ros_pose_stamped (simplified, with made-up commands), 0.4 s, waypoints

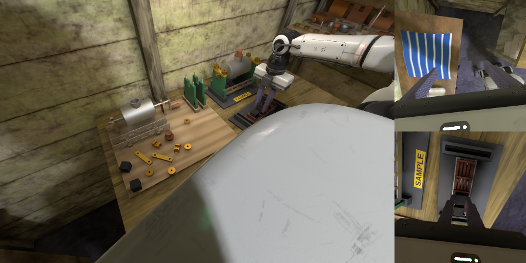R 296 -624 61, 0 1 -100, -100 8 0, 28. L 466 398 295, 0 0 -100, 0 -100 0, 128. Base. Head -46 50. Camera 123 -55 529, 45 -46 -77, -72 -70 0
right_pose: {position: {x: 0.2960, y: -0.6240, z: 0.0610}, orientation: {x: -0.677, y: 0.736, z: 0.003, w: 0.000}}
right_gripper: {position: 0.0279}
left_pose: {position: {x: 0.4657, y: 0.3976, z: 0.2948}, orientation: {x: -1.000, y: 0.000, z: 0.000, w: 0.000}}
left_gripper: {position: 0.1280}
base: {forward: 0.0000, left: 0.0000, turn_left: 0.000}
head: {pan: -0.802, tilt: 0.874}

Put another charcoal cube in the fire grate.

right_pose: {position: {x: 0.2947, y: -0.6239, z: 0.0559}, orientation: {x: -0.678, y: 0.735, z: 0.000, w: -0.001}}
right_gripper: {position: 0.0239}
left_pose: {position: {x: 0.4657, y: 0.3976, z: 0.2947}, orientation: {x: -1.000, y: 0.000, z: 0.000, w: 0.000}}
base: {forward: 0.0001, left: -0.0001, turn_left: 0.000}
